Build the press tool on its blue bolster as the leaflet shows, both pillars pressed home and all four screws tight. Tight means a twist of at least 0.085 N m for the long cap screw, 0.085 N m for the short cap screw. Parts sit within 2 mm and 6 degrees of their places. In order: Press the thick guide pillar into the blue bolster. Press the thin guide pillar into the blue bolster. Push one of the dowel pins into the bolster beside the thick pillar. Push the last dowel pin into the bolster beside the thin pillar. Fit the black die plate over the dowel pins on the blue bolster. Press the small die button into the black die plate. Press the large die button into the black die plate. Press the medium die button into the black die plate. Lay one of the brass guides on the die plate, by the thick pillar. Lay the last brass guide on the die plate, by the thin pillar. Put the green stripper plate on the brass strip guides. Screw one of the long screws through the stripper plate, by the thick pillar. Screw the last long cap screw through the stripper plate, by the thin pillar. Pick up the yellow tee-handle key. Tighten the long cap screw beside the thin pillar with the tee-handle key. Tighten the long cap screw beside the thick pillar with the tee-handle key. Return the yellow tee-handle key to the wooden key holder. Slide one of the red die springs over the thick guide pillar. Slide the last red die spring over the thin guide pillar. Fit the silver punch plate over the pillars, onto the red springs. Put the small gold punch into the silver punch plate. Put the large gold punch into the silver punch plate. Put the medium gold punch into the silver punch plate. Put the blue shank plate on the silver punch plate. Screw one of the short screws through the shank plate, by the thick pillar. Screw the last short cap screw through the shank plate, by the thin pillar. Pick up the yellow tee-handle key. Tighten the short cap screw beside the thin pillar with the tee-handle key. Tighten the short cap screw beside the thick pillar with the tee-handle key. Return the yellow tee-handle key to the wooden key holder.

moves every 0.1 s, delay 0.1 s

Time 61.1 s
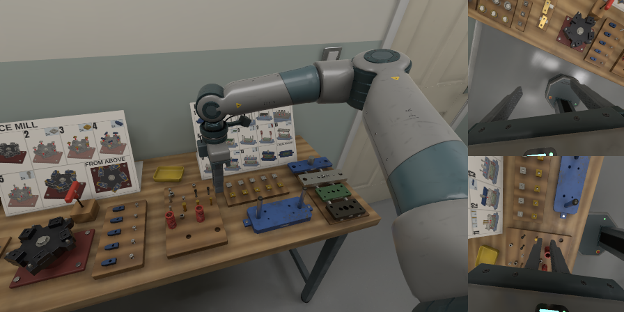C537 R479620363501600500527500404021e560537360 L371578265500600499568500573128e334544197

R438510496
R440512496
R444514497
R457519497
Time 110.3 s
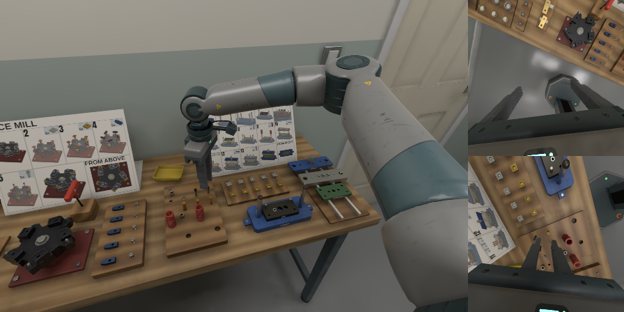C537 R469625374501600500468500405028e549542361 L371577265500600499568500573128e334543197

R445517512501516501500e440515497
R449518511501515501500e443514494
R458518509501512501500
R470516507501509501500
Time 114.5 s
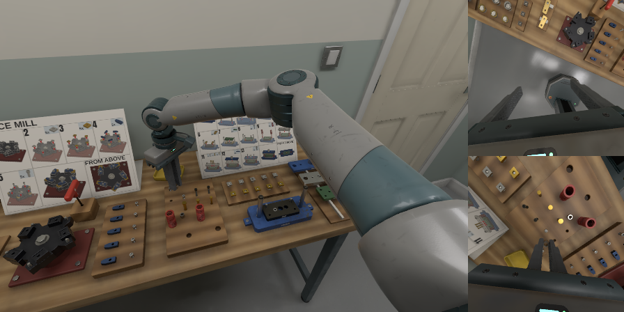C537 R452630378500600501451501413015e534545360 L371577265501600499568500573128e334543197

R561480488499484500500
R563482487499483499500
R563484487499483499500e559489497
R563484487499483499500e558490494
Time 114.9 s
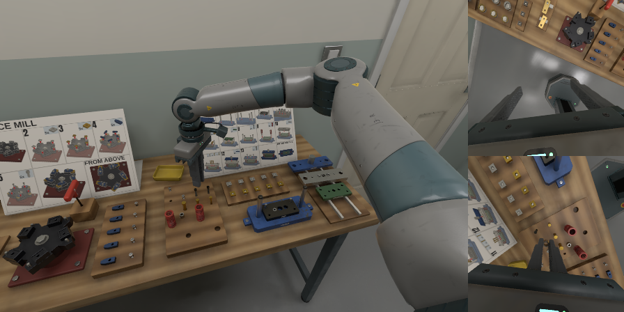C537 R474623374499600501470501405015e557540360 L371577265501600499568500573128e334543197

R564484487499483499500e559492491
R564484487499483499500e561493487
R564484487499483500500
R563485488499483499500
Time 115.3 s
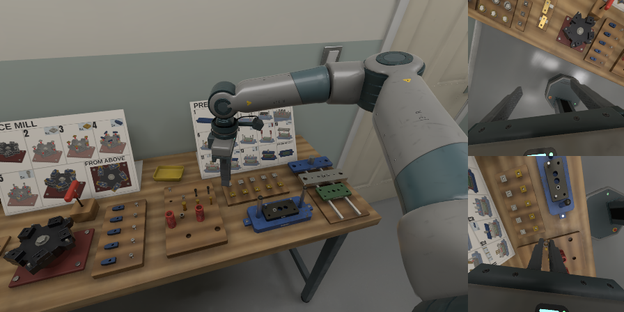C537 R496618370499600501491501400015e580537356 L371577265501600499568500573128e334543197

R563486488499483499500
R563491488499483499500
R558506488500485500500
R552522489500486499500e543516479
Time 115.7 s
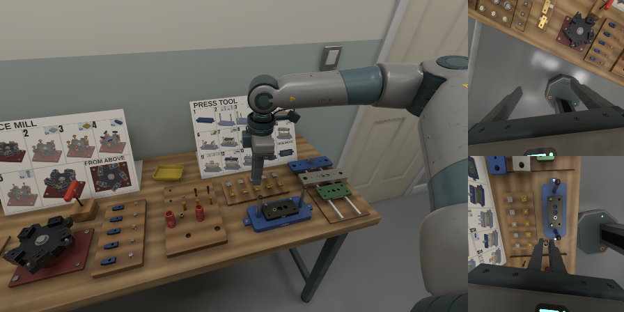C537 R518615366499600500512500401015e601539347 L371577265500600499568500573128e334543197

R543538491500488499500e533519483
R535544493500490499500
R526543494500493500500
R518535495500495500500
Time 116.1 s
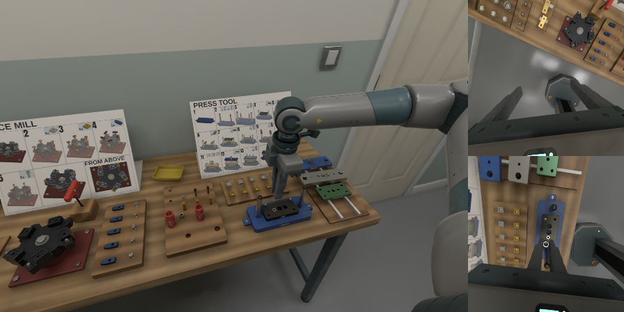C537 R532630363500600500525500403015e612547341 L371577265500600499568500573128e334543197

R510525497
R504517498
R501509499
hold
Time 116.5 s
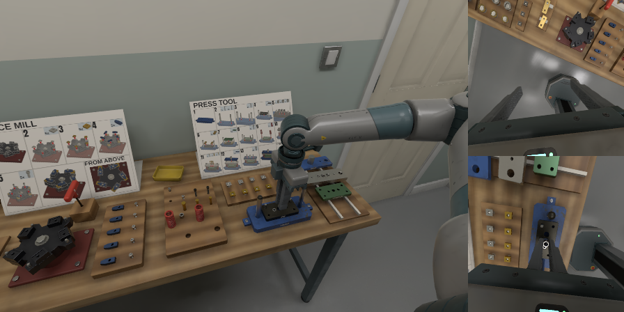C537 R534638362500600500527500404015e614550341 L371577265500600499568500573128e334543197

hold
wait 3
R500499500
R499499500
hold
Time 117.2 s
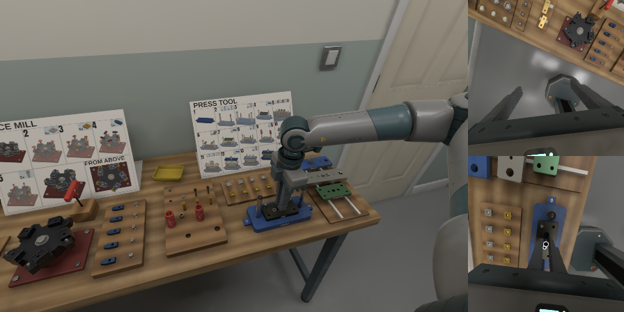C537 R534638362500600500527500404015e614550341 L371577265500600499568500573128e334543197

R500499499
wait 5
R501500499
R501502499
R501504499
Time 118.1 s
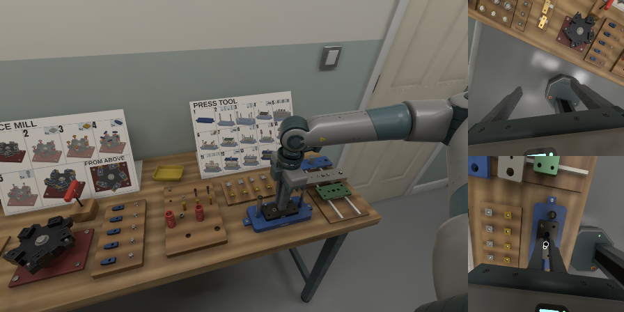C537 R534638362500600500527500404015e614550341 L371577265500600499568500573128e334543197

R501505500
R500505500
R500505499
R500504499
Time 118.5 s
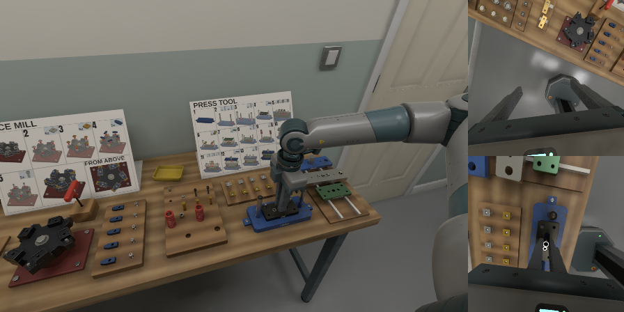C537 R534640363500600500527500404015e613551341 L371577265500600499568500573128e334543197

hold
hold
hold
R501499500
hold
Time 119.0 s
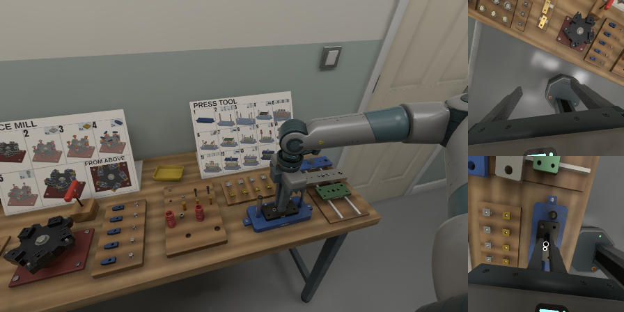C537 R534640363500600500527500404015e613551341 L371577265500600499568500573128e334543197

hold
hold
R501499499
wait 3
R501499499500500500510
R501499499500500500508
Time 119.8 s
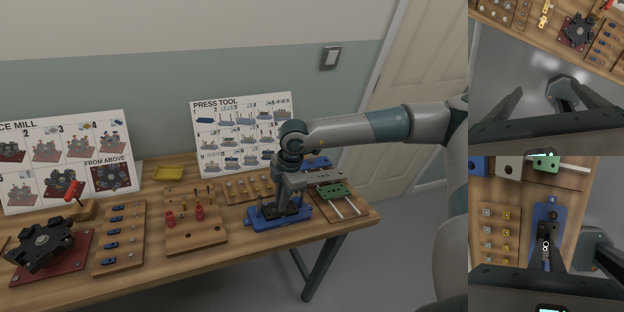C537 R534640363500600500527500404015e614551341 L371577265500600499568500573128e334543197

hold
R500496499
R500490499
R500489499
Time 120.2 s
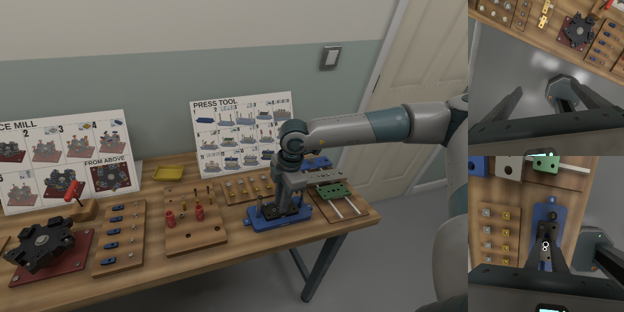C537 R534639363500600500527500404023e614551341 L371577265500600499568500573128e334543197

hold
R501497499
hold
R500499499500500500478
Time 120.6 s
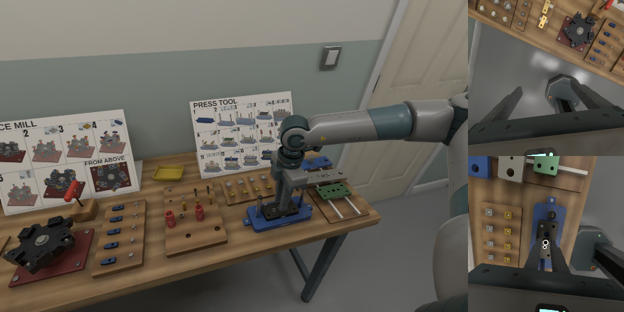C537 R534637362500600500527500404023e614550341 L371577265500600499568500573128e334543197

R500499499
hold
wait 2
R501501499
R501504499
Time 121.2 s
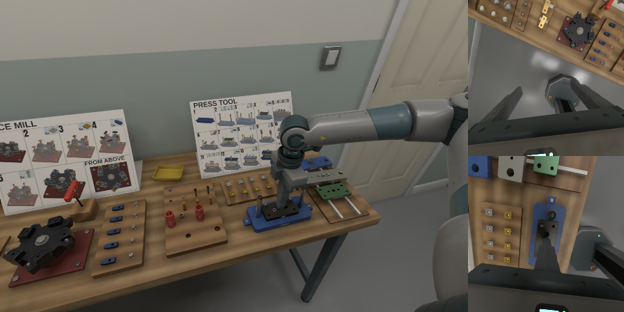C537 R534637362500600500527500404000e614550341 L371577265500600499568500573128e334543197

R502507499
R502508499
R503510499
R503513499
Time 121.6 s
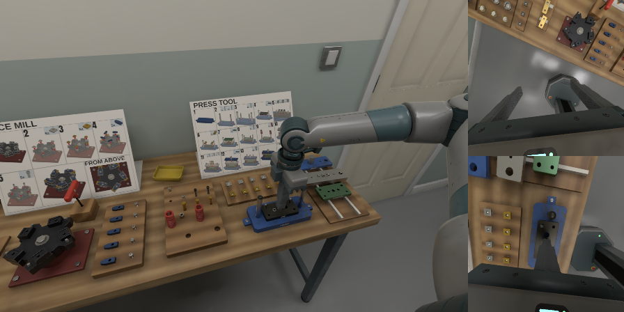C537 R534639363500600500527500404000e614551341 L371577265500600500568500573128e334544198

R503515499
R503515499
R503514499
R503514498
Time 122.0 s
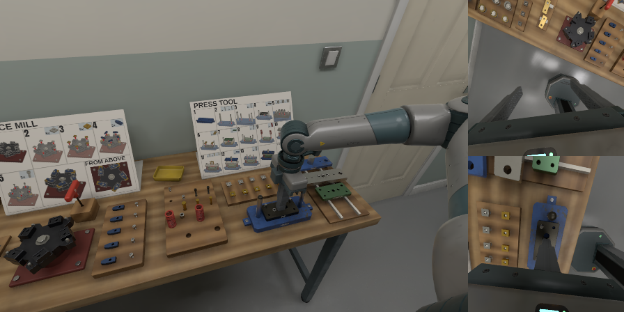C537 R534641363500600500527500404000e614552341 L371577266500600499568500573128e334544198

hold
hold
R503513499
R501504499
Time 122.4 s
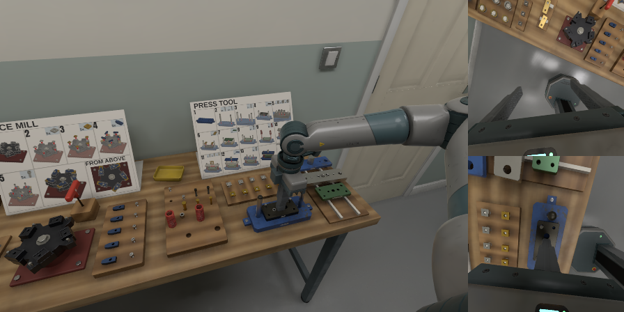C537 R534641363500600500527501404000e614553342 L371577266500600500568500573128e334544198

R500494499
R500488499
R498481499
R493470498500499500500e494485503
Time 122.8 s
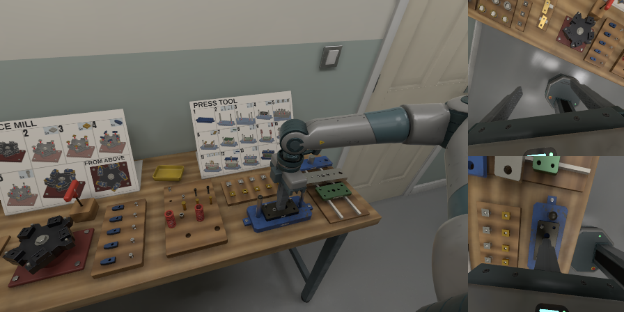C537 R534639362500600500527500404000e614551340 L371577265500600499568500573128e334543197

R486459497500497500500e491479505
R478450498500496500500e483475509
R471447497500495500526e477474512
R462456497500493500500e465477518
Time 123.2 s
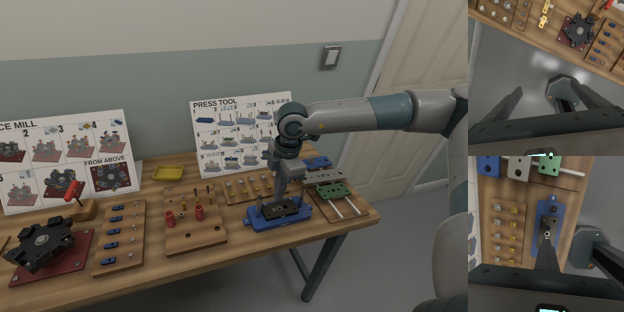C537 R528624362500600500530500405000e609543343 L371577265500600499568500573128e334543197

R452470496500491500500e457480522
R444487495500489500500e445486526
R439498494500488500500e440491526
R437506494500487500500
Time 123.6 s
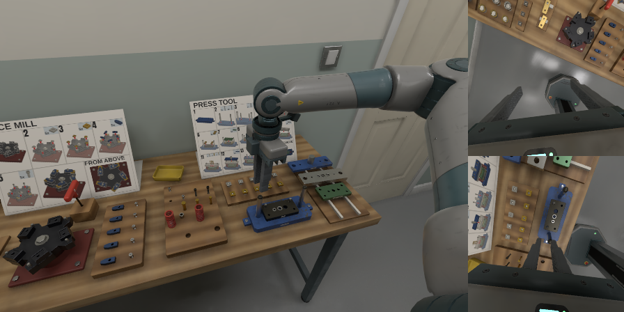C537 R510614361500600500541500409026e591537352 L371577265500600499568500573128e334543197

R436510494500488501500
R437512494500488501500
R437512495500488501500e436504514
R437512495500488501500
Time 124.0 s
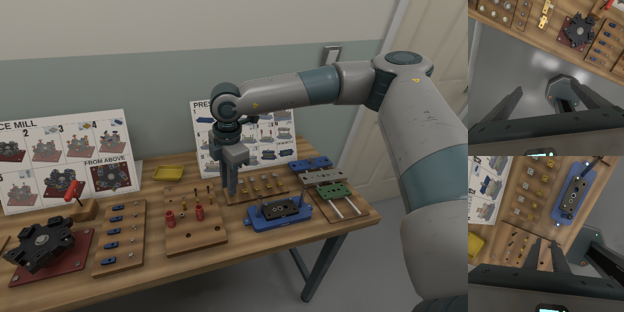C537 R487618359501600500555499416026e568538359 L371577265500600499568500573128e334543197

R438513495501488501500
R440517495501488501500
R445522495501489501500
R459528496500492501500
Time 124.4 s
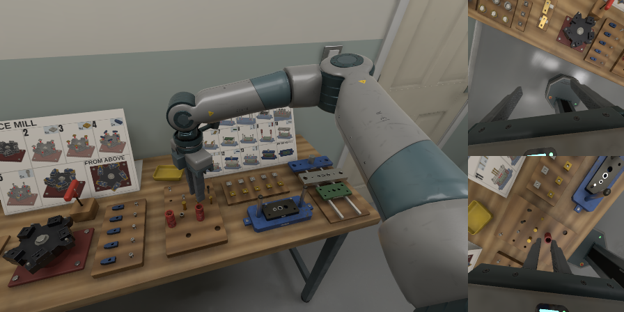C537 R464623358501600500567499426026e545541361 L371576265500600499568500573128e334543197

R476532498500495501500
R491528499
R499519500
R501511499
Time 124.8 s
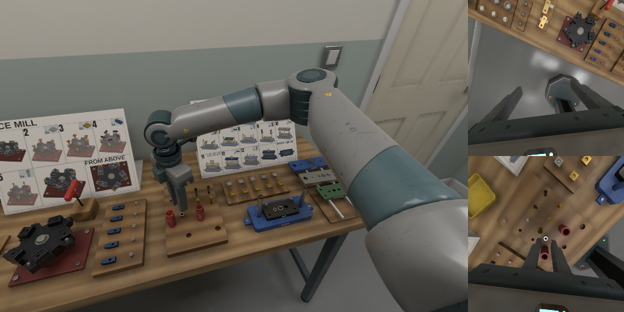C537 R455634357500600499571499430026e539548361 L371576265500600499568500573128e334543197

R502507500
R501505499
hold
hold
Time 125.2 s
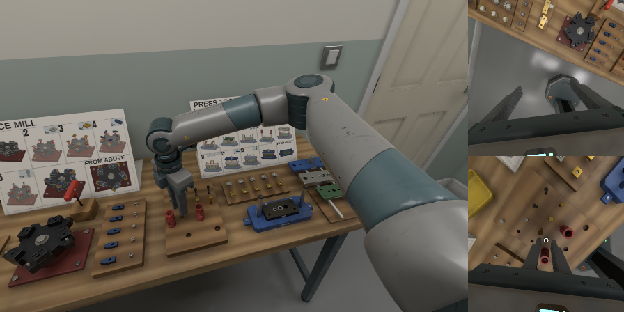C537 R455637357500600500571500430026e538550361 L371576265500600499568500573128e334543197

hold
hold
hold
R502499500
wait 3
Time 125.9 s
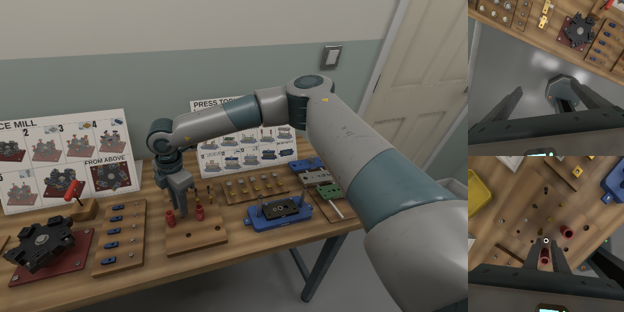C537 R456637357500600500571500430026e539550361 L371576265500600499568500573128e334543197

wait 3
R502505499 Le500495499
R502510499
R501513499
R501512500
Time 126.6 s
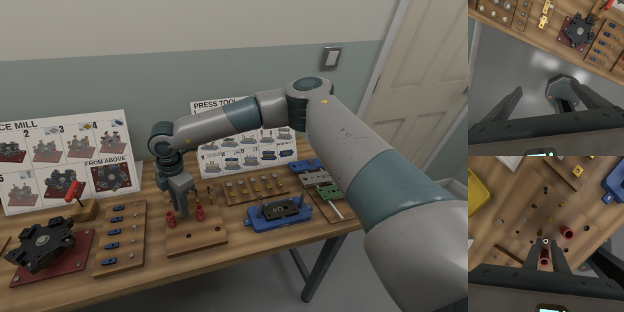C537 R456641357500600500571500430026e538552361 L371578265500600499568500573128e334543197

R501509500
R501506500
R501503499
hold
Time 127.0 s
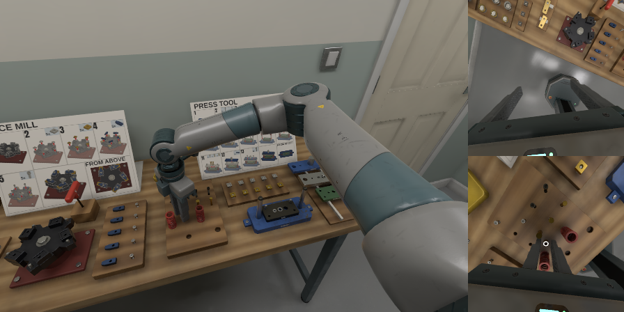C537 R456644357500600500571500430026e538554361 L371578265500600499568500573128e334543197

hold
hold
R501499500501500500474
hold
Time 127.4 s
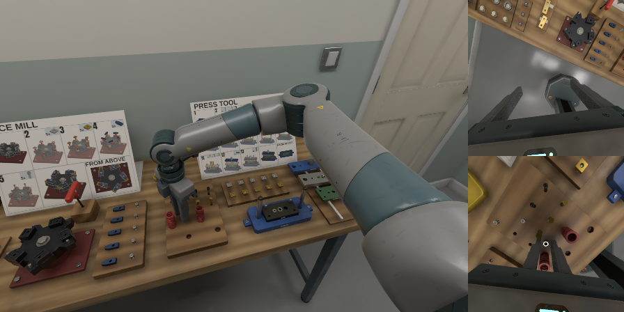C537 R456644357500600500571500430024e538554361 L371578265500600499568500573128e334543197

hold
hold
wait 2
R501491499
R501483499
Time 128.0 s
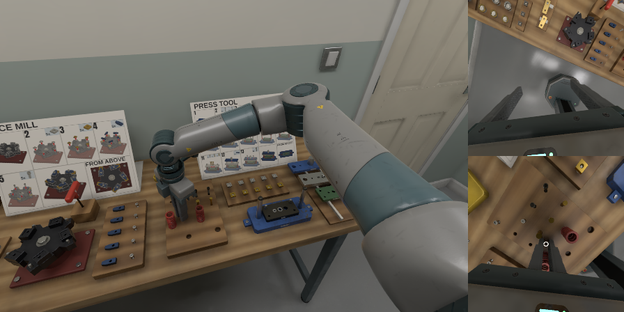C537 R456644357500600501571500430013e538554361 L371578265500600499568500573128e334543197

R501475499
R504470499
R513461501499502500500
R525454502499504500500
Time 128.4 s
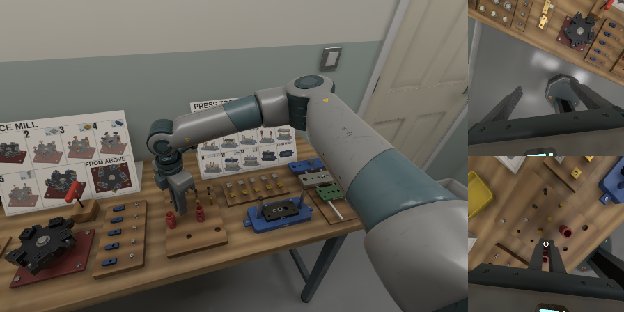C537 R457633357500600501571501429013e540548361 L371578265500600499568500573128e334543197

R540459503499507500500e540474499
R553469503500509500500
R561480504500511500500
R563485504500511499500
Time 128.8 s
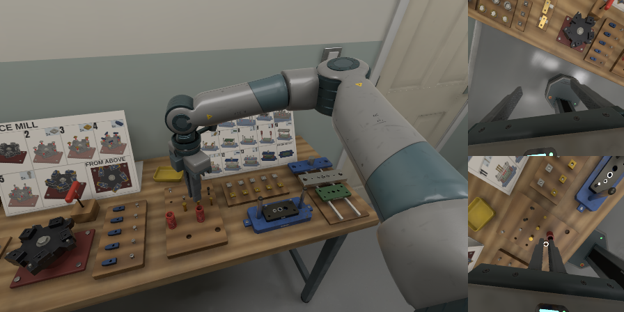C537 R474621358499600501563501423013e558540360 L371578265501600499568500573128e334543197

R564487505499511499500
R563486505499511499500
R564486504499512500500e561495483
R564487504500512500500
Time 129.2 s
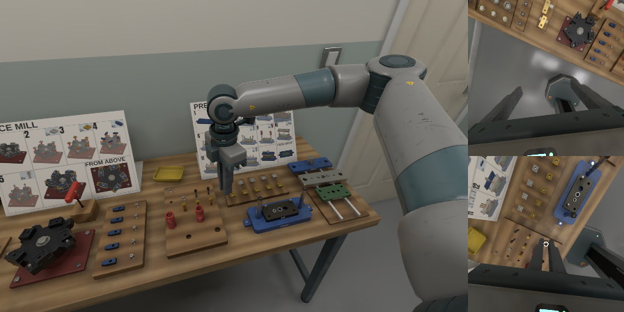C537 R496616360499600500552500414013e581538356 L371578265501600499568500573128e334544196

R564489504500512499500
R563495504500511499500
R559509504500510499500
R555524504500509499500
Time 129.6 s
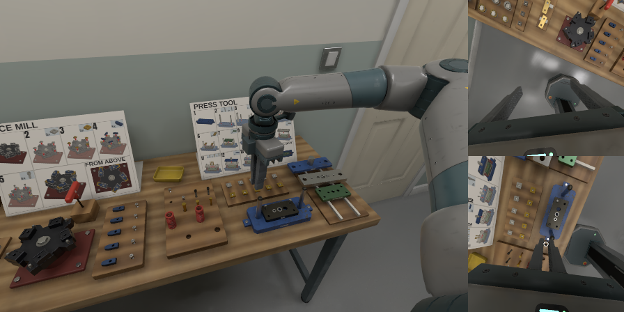C537 R518615362499600500539501408013e602540347 L371578265500600499568500573128e334544197

R550536504500509499500e538520479
R545542503500508500500e532519480
R536541502500507500500e525518484
R527537501500505500500
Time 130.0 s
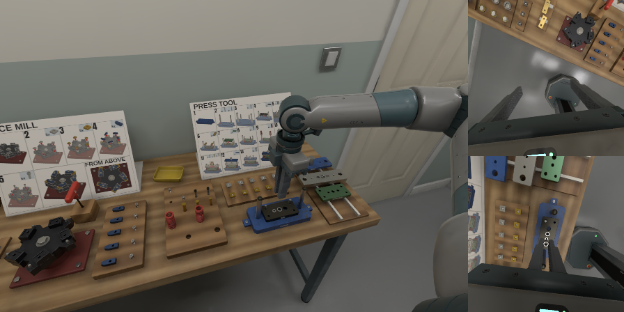C537 R535629363500600500529500404013e615548339 L371578265500600499568500573128e334544197

R515527501
R507519500
R502512499
R500508499
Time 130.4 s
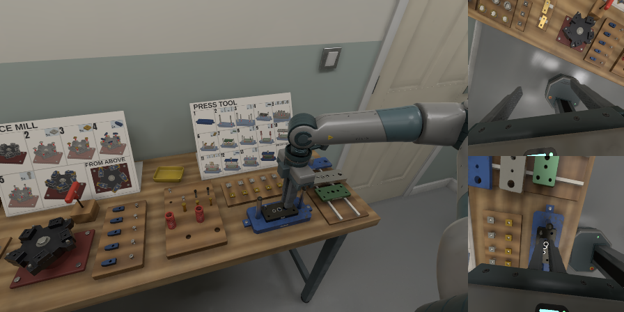C537 R539638364500600500527500404013e618552338 L371578265500600499568500573128e334544197

hold
R500501499
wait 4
R499499499
hold
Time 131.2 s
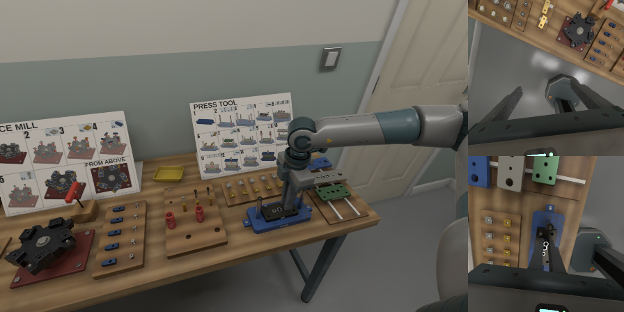C537 R539639364500600500527500404013e618552338 L371578265500600499568500573128e334544197

hold
hold
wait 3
R501501499
R501503500
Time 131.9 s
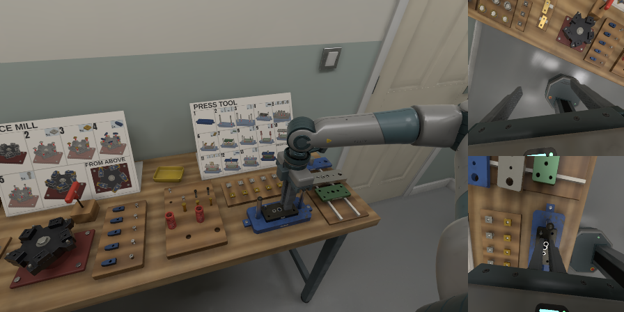C537 R538639364500600500527500404013e617552338 L371578265500600499568500573128e334544197

R501504500
R500505500
R500505499
R500505499
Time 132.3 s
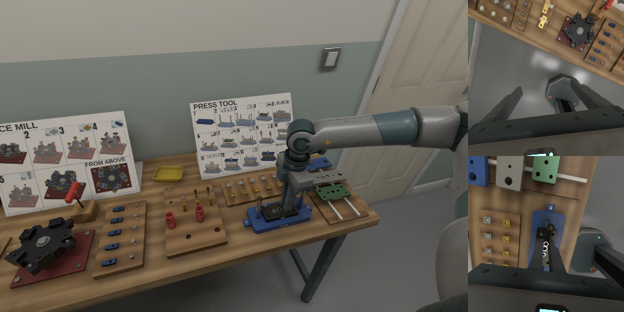C537 R538641364500600500527500404013e617553338 L371578265500600499568500573128e334544197

R500504499
hold
hold
R500500500
hold
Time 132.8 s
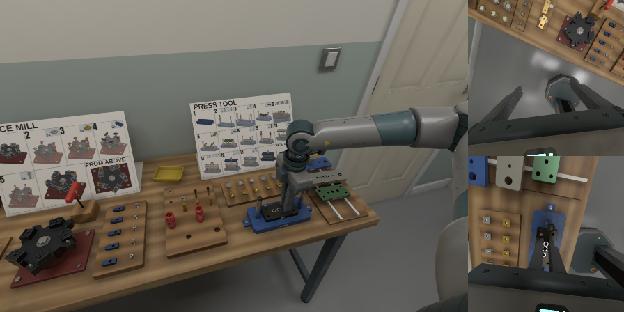C537 R538641364500600500527500404013e617553339 L371578266500600499568500573128e334544197

hold
hold
R500499499500500500500
hold
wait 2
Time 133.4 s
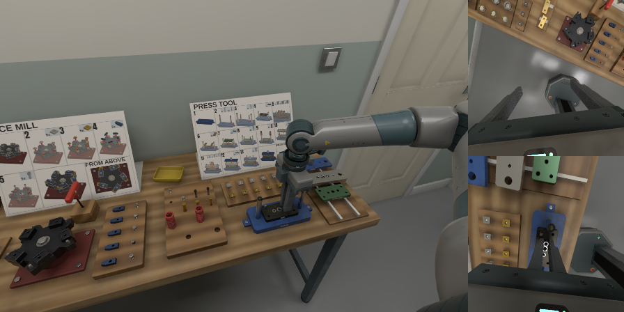C537 R538641364500600499527499404013e617553339 L371578265500600499568500573128e334544197

R500499499500500500510
R500499499500500500507
hold
hold
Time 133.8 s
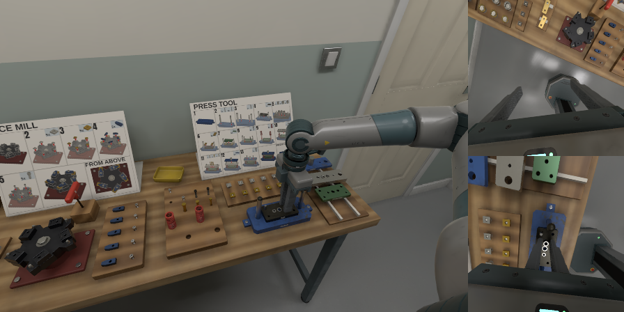C537 R538641364500600499527499404020e617553339 L371578265500600499568500573128e334544197

hold
R501496499501500500500
R501490499
R501489499
hold
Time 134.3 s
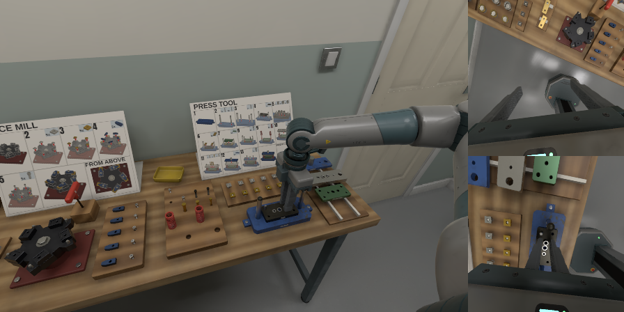C537 R538639364500600500527500404020e617552338 L371578265500600499568500573128e334544197

hold
R500499499500500501480
hold
hold
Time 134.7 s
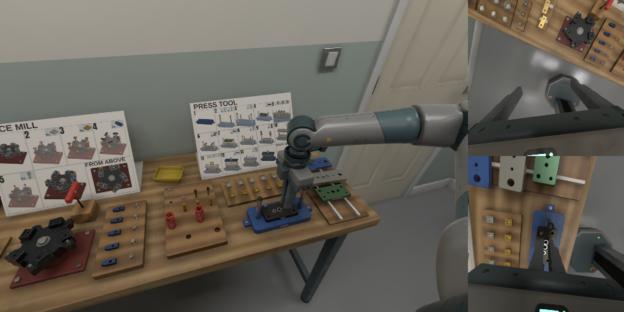C537 R538638364500600500527500404000e618552338 L371578265500600499568500573128e334544197

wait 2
R500501499
R500503499
R501505499
R502507499
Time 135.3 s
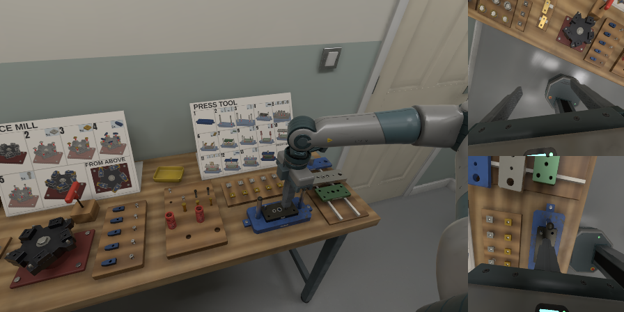C537 R538639364500600500527500404000e618553338 L371578265500600499568500573128e334544197

R503509499
R504512498
R504515498
R503516498
